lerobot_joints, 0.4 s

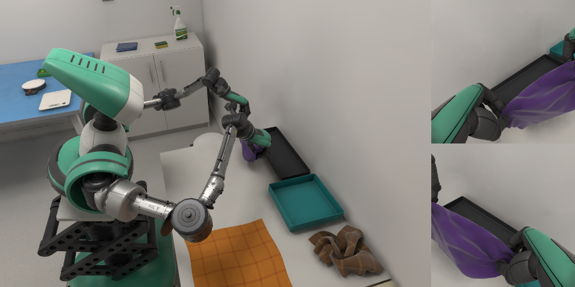R joints 105 42 -68 101 65 -80 56, 634 -94 126, -2 17 -99, 100 6 -1, 0, tips 16 42 122, 21 57 125, 4 57 124, -12 53 121, -28 56 109. L joints 91 32 -45 101 53 -95 49, 629 91 145, -1 -18 -98, -100 6 0, 0, tips 16 -46 121, 20 -59 125, 5 -57 124, -12 -53 122, -27 -55 110. Torso joints 88. Base. Camera 333 -831 802, 15 77 -63, 97 -24 -5
{"right_j1.pos": 105.4, "right_j2.pos": 41.9, "right_j3.pos": -67.6, "right_j4.pos": 101.0, "right_j5.pos": 65.0, "right_j6.pos": -80.3, "right_j7.pos": 55.9, "right_grip.pos": 0, "right_thumb_x.pos": 15.8, "right_thumb_y.pos": 42.1, "right_thumb_z.pos": 122.4, "right_index_x.pos": 20.9, "right_index_y.pos": 57.5, "right_index_z.pos": 125.1, "right_middle_x.pos": 3.9, "right_middle_y.pos": 57.4, "right_middle_z.pos": 124.5, "right_ring_x.pos": -12.5, "right_ring_y.pos": 53.1, "right_ring_z.pos": 121.4, "right_little_x.pos": -28.0, "right_little_y.pos": 55.7, "right_little_z.pos": 109.4, "left_j1.pos": 90.5, "left_j2.pos": 32.5, "left_j3.pos": -45.0, "left_j4.pos": 101.3, "left_j5.pos": 53.1, "left_j6.pos": -94.5, "left_j7.pos": 49.5, "left_grip.pos": 0, "left_thumb_x.pos": 16.0, "left_thumb_y.pos": -45.8, "left_thumb_z.pos": 121.0, "left_index_x.pos": 19.8, "left_index_y.pos": -59.4, "left_index_z.pos": 125.3, "left_middle_x.pos": 4.5, "left_middle_y.pos": -57.4, "left_middle_z.pos": 124.3, "left_ring_x.pos": -12.5, "left_ring_y.pos": -53.2, "left_ring_z.pos": 121.9, "left_little_x.pos": -27.2, "left_little_y.pos": -55.2, "left_little_z.pos": 109.6, "t1.pos": 88.1, "forward.pos": 0.0, "left.pos": 0.0, "turn_left.pos": 0.0}

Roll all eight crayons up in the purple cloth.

{"right_j1.pos": 106.0, "right_j2.pos": 35.6, "right_j3.pos": -67.7, "right_j4.pos": 86.5, "right_j5.pos": 64.4, "right_j6.pos": -76.9, "right_j7.pos": 48.0, "right_grip.pos": 0, "right_thumb_x.pos": 17.9, "right_thumb_y.pos": 62.7, "right_thumb_z.pos": 113.4, "right_index_x.pos": 20.3, "right_index_y.pos": 42.6, "right_index_z.pos": 120.4, "right_middle_x.pos": 4.7, "right_middle_y.pos": 51.1, "right_middle_z.pos": 122.4, "right_ring_x.pos": -12.5, "right_ring_y.pos": 52.1, "right_ring_z.pos": 121.4, "right_little_x.pos": -27.0, "right_little_y.pos": 54.7, "right_little_z.pos": 109.4, "left_j1.pos": 94.5, "left_j2.pos": 27.1, "left_j3.pos": -47.7, "left_j4.pos": 86.9, "left_j5.pos": 51.3, "left_j6.pos": -88.9, "left_j7.pos": 43.5, "left_grip.pos": 0, "left_thumb_x.pos": 17.7, "left_thumb_y.pos": -62.6, "left_thumb_z.pos": 112.8, "left_index_x.pos": 20.0, "left_index_y.pos": -44.0, "left_index_z.pos": 119.0, "left_middle_x.pos": 4.2, "left_middle_y.pos": -52.2, "left_middle_z.pos": 122.2, "left_ring_x.pos": -12.5, "left_ring_y.pos": -53.1, "left_ring_z.pos": 122.0, "left_little_x.pos": -27.2, "left_little_y.pos": -55.2, "left_little_z.pos": 109.6, "t1.pos": 88.9, "forward.pos": 0.2, "left.pos": 0.0, "turn_left.pos": 0.0}
